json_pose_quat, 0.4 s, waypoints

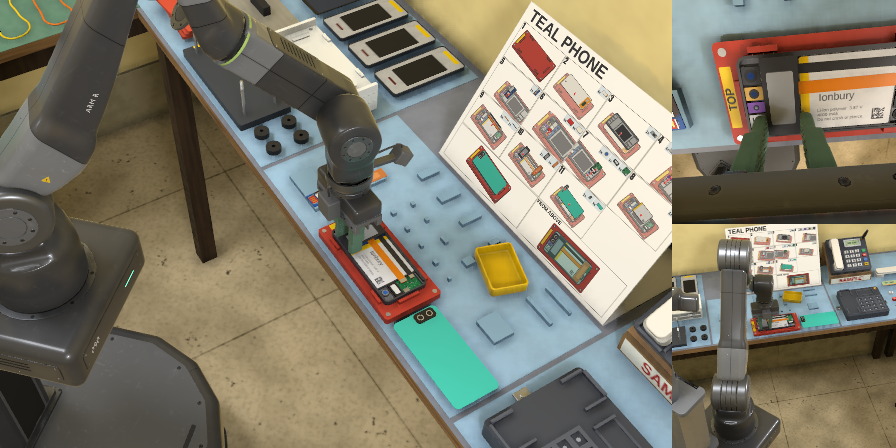R 504 173 33, 1 0 -100, 71 -71 1, 29. Base. Camera 696 -681 1087, -16 63 -76, 97 24 0
{"arm": {"position": [0.504, 0.173, 0.033], "rotation": [0.003, 0.924, 0.382, 0.003], "gripper": 0.029}, "base": [0.000, 0.000, 0.000]}

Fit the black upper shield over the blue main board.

{"arm": {"position": [0.504, 0.173, 0.037], "gripper": 0.044}}
